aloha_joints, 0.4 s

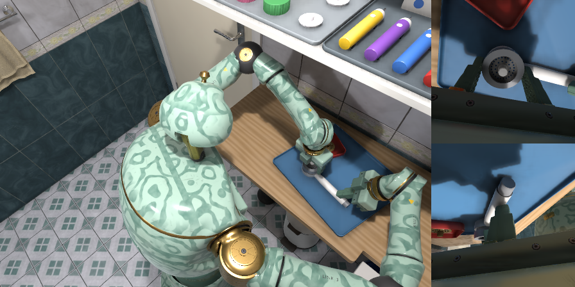R joints 96 47 -83 91 -93 104 -116, 495 -173 43, -33 48 -81, -81 -59 -1, 0. L joints 132 -1 -118 94 132 -75 115, 481 -40 50, 14 3 -99, 17 -99 0, 61. Torso joints 220. Base. Camera 48 -398 931, 17 56 -81, 89 -44 -11
[2.308, -0.020, -2.063, 1.641, 2.304, -1.302, 2.009, 0.56, 1.669, 0.818, -1.446, 1.586, -1.622, 1.818, -2.025, 0.00, 0.220, 0.000, 0.000, 0.000]

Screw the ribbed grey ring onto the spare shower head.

[2.305, -0.027, -2.065, 1.631, 2.312, -1.311, 2.007, 0.66, 1.663, 0.816, -1.451, 1.585, -1.627, 1.812, -2.023, 0.00, 0.219, 0.000, 0.000, 0.000]
